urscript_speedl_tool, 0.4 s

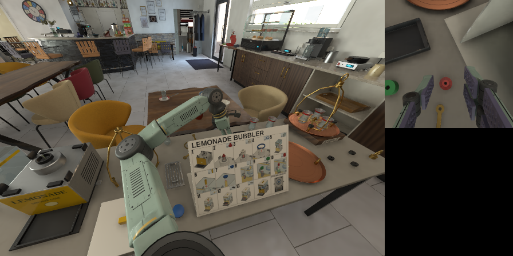R 194 446 479, 46 88 -8, -18 0 -98, 42. Base. Camera 579, 0 62 78, 100 0 0

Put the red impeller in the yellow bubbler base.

speedl(in_tool([-0.031, -0.009, 0.071, 0.00, 0.00, 0.00]), a=5)
rq_move(166)
set_base([0.000, 0.000, 0.000])
